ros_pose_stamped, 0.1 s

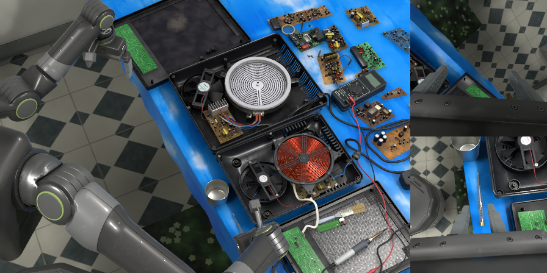R 315 -555 76, 40 36 -84, 68 -74 0, 31. L 597 -50 230, 0 0 -100, 0 100 0, 110. Camera -436 -741 1699, 51 20 -83, 34 -94 -2
right_pose: {position: {x: 0.3152, y: -0.5555, z: 0.0765}, orientation: {x: -0.894, y: -0.348, z: -0.263, w: 0.101}}
right_gripper: {position: 0.0312}
left_pose: {position: {x: 0.5974, y: -0.0498, z: 0.2301}, orientation: {x: 0.001, y: -1.000, z: -0.001, w: 0.001}}
left_gripper: {position: 0.1100}

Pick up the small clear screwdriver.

right_pose: {position: {x: 0.3155, y: -0.5557, z: 0.0621}, orientation: {x: -0.894, y: -0.348, z: -0.263, w: 0.101}}
left_pose: {position: {x: 0.5974, y: -0.0495, z: 0.2162}, orientation: {x: 0.001, y: -1.000, z: 0.000, w: 0.001}}
